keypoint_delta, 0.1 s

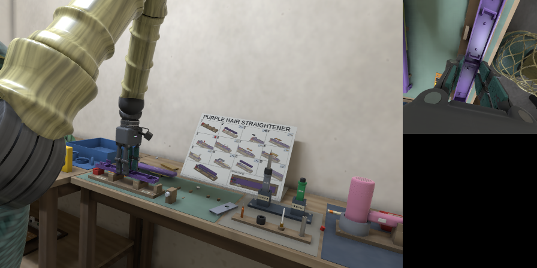R -235 299 942, 0 100 -1, -45 -1 -89, 34. Base. Camera 368, 2 16 99, 99 -10 0

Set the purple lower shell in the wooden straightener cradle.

R500507501498500495503500505
